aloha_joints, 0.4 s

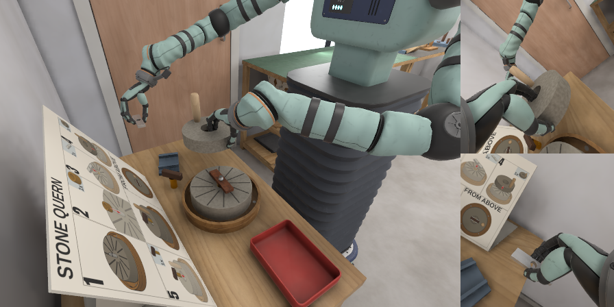R joints 41 49 -47 72 70 -40 42, 593 -276 923, 6 32 -95, 100 -1 6, 17, tips 14 22 104, 18 52 105, 4 52 105. L joints 37 24 -49 90 83 -54 -20, 427 -46 933, 6 -28 -96, -19 94 -28, 49, tips 13 -9 105, 17 -70 105, 4 -71 105. Torso joints 371. Base. Camera 681 425 1262, -42 -70 -58, -86 51 1
[0.648, 0.412, -0.850, 1.562, 1.452, -0.945, -0.350, 0.60, 0.013, -0.009, 0.105, 0.017, -0.070, 0.105, 0.004, -0.071, 0.105, 0.709, 0.849, -0.812, 1.253, 1.229, -0.705, 0.736, 0.21, 0.014, 0.022, 0.104, 0.018, 0.052, 0.105, 0.004, 0.052, 0.105, 0.371, 0.000, 0.000, 0.000]

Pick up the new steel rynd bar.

[0.582, 0.271, -0.897, 1.484, 1.225, -0.807, -0.302, 0.42, 0.016, -0.045, 0.095, 0.017, -0.048, 0.101, 0.004, -0.058, 0.102, 0.709, 0.848, -0.813, 1.254, 1.224, -0.706, 0.740, 0.03, 0.014, 0.037, 0.100, 0.018, 0.043, 0.102, 0.004, 0.046, 0.103, 0.372, 0.000, 0.000, 0.000]
